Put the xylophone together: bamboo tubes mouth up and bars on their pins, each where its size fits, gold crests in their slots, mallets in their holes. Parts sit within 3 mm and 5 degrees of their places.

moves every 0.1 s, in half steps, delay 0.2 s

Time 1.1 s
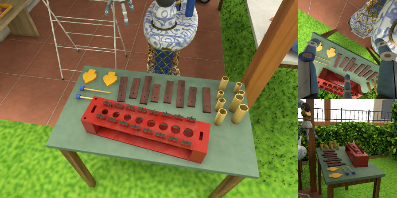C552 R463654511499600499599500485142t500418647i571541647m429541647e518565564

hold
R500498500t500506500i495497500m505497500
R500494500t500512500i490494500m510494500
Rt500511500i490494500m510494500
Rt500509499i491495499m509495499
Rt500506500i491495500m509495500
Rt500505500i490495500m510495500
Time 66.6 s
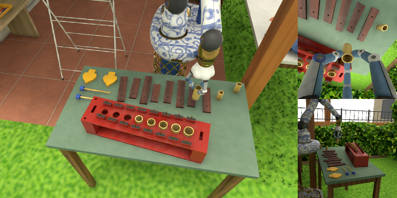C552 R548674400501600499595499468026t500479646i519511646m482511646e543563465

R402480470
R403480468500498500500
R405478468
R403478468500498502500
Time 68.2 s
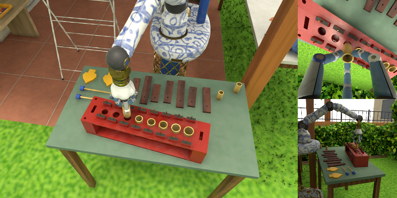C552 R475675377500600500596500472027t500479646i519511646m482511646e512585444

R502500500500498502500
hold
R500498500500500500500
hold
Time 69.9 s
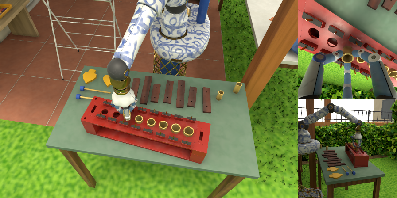C552 R475688377501600499596499473027t500479646i519511646m482511646e510589441

R500506500
hold
hold
hold
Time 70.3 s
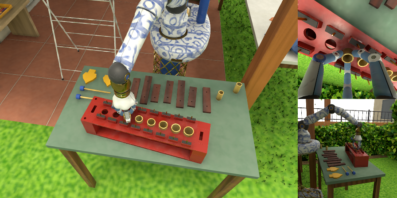C552 R475690377501600499596499473027t500479646i519511646m482511646e510590441

Rt500507497i487494494m512494494
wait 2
R500502500t500504499i493497498m506497498
Rt500501500i499500500m500500501
Rt500499500i501500500m499501500
R500496502t500499500i501501500m499501500
Rt500498499i502501499m499501499
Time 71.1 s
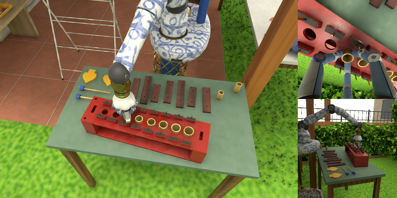C552 R475691377501600499596499473029t500478646i520511647m480512647e510591440

R500494500t500497499i502501499m498501499
R500486500t500494500i505503500m495503500
R502476500
R511456504t500496501
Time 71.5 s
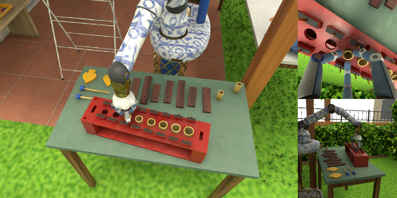C552 R475689377501600499596499473035t500474646i523513646m478513646e510590441

R525442509m498501500
R552448523500502500500
R577466534t500499500m499500500e552444533
R592484537e559450533
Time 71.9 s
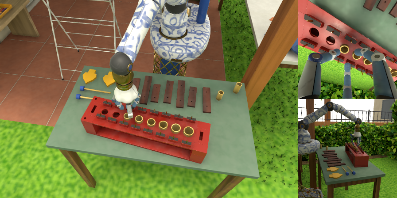C552 R481679380501600498596499472043t500471647i526515646m475515646e515581446

R596500540
R597508543502502500500
R597510543
R596510540
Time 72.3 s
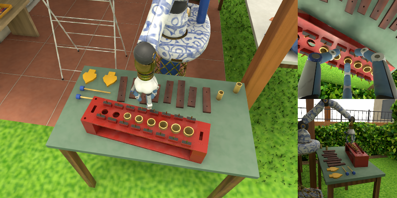C552 R502678389501600498596499471043t500470646i526515646m474515646e526571454

R596510540502502498500
R596510540
R596510540
R596510540502502500500
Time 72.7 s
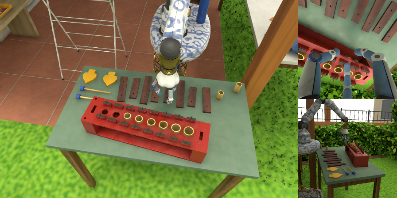C552 R523680398501600498595499470043t500470646i526515646m474515646e535566460

R595510542
R595510542
R596510540
R596510540500502500500e543496521
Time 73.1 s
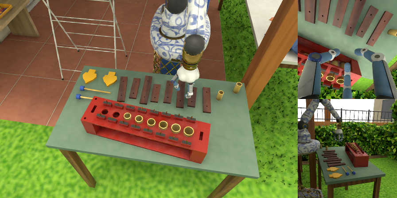C552 R545683407500600499595499469043t500470646i526515646m474515646e544563465

R595510542e545498521
R596510540500502498500e541502519
R594510540502502498500
R594510540
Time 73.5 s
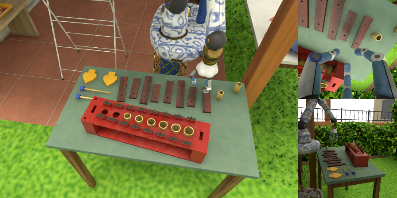C552 R566685416500600498594499467043t500470646i526515646m474515646e553562470

R596510540500502500500
R596512540
R593512542
R596510540
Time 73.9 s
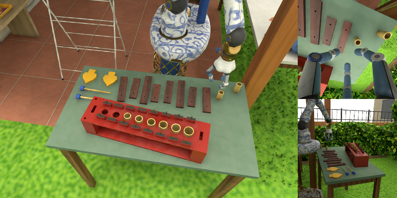C552 R588688425500600499594500466043t500470646i526515646m474515646e563564473

R596512540
R592522539500502500500
R586532538
R566544528
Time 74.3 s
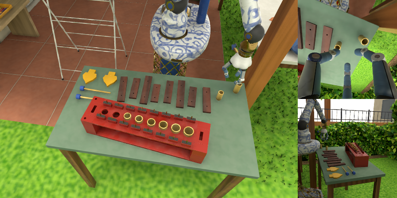C552 R609691434500600499594500465043t500470646i526515646m474515646e574568476

R543552519500500498500
R522542511e530526494
R507528504e517516495
R500514500e507508495
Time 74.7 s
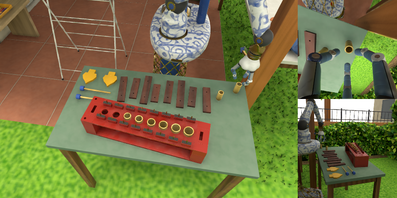C552 R620701438500600499594500465043t500470646i526515646m474515646e583575476

hold
hold
hold
hold
R500506500t500505500i496498500m504498500
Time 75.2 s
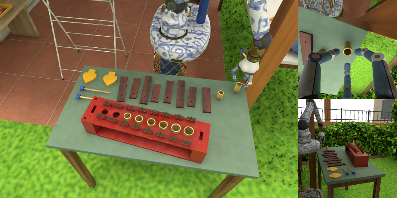C552 R620703438500600499594499465043t500470646i526515646m474515646e584576475

R500514500t500503499i496498499m504498499
R500524500t500501500i499499500m501499500
R500530500t500501500i498499500m501499500
R500526500t500505499i494497498m506497498
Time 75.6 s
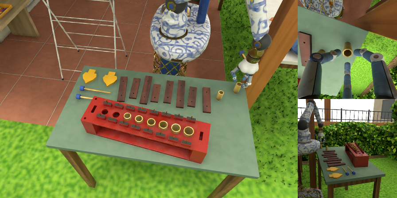C552 R620706438500600499594500465037t500473646i523513646m477513646e586578474

R500518500t500500501i499500500m500500501
Rt500503499i495497499m505497499
Rt500499500i502501501m498501501
Rt500500501i502501501
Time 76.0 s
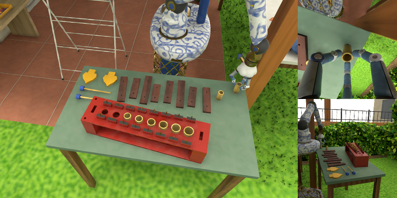C552 R620710438500600499594500465032t500475646i520512646m479512646e587581472

Rt500499501
hold
Rt500503500i498499501m502499501
Rt500506500i496498500m503498500
Ri496497500m504498500
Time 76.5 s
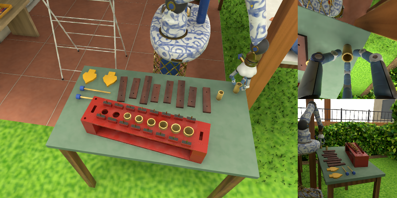C552 R620710438500600499594499465034t500475647i521513647m479512646e587581472

Rt500506500i495497500m505497500
Rt500502499i498499499m501499499
Rt500505497i493496496m506496497
R500502500t500509496i489493494m510494495
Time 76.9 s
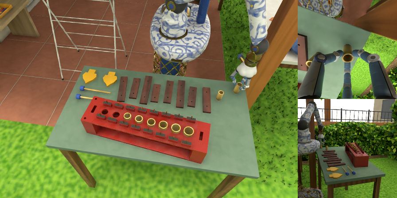C552 R620710438500600499594499465027t500480647i519511648m481511647e587581472

Rt500510496i487492494m513493494
Rt500510496i488493494
hold
Rm512493494
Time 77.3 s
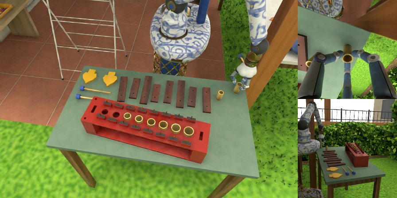C552 R620710438500600499594499465025t500481646i517510646m482511646e587581472

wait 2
R500488500
R498472500
R490452498
R479434494
R456428485
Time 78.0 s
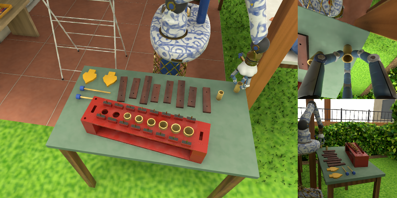C552 R620706438500600499594499465025t500481646i517510646m482511646e585577474

R433432476500498500500
R417448468
R407462466
R403472464
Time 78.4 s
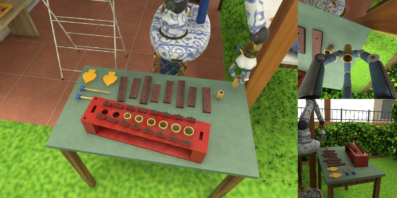C552 R608691434501600499594498466025t500481646i517510646m482511646e571567476

R401478463502498500500
R399482463e456486495
R399482463e462488496
R401480463500498502500e458490493
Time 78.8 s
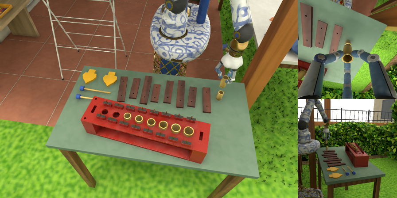C552 R586686426501600499594498467025t500481646i517510646m482511646e559562475

R401480463
R401480463
R403480464500498502500
R401482463
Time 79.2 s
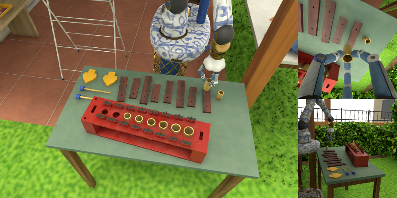C552 R564681418501600499595499468025t500480646i517510646m482511646e550560473

R399482463i489494495m511492494
R401480463
R403480464500498502500
R401482463
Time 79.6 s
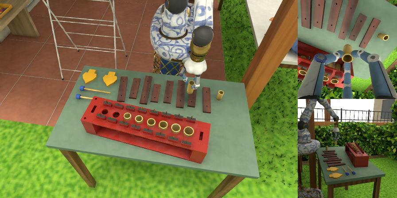C552 R542677410501600499595499468025t500480646i517510646m482510646e542560470

R401482463500498500500
R401482465
R401482465e471516472
R399480463500498502500
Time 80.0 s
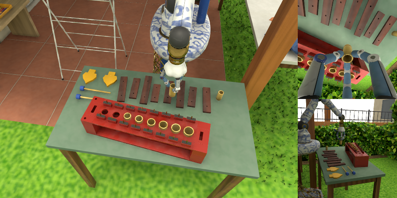C552 R520673402501600500595499470025t500480646i517510646m482510646e534562465

R402480461
R401482463
R399482463
R401484463
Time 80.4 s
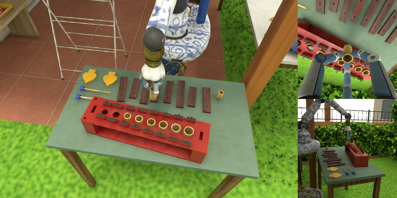C552 R498668394500600500596500471025t500480646i517510646m482510646e525568458

R399490463498498502500
R401506465
R409526467
R433546476
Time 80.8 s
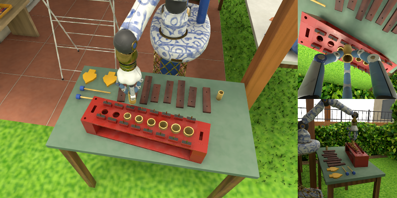C552 R475666386500600500596500472025t500480646i517510646m482510646e514577450

R460560486
R483550492
R495532497e500514490
R500514500e505504495
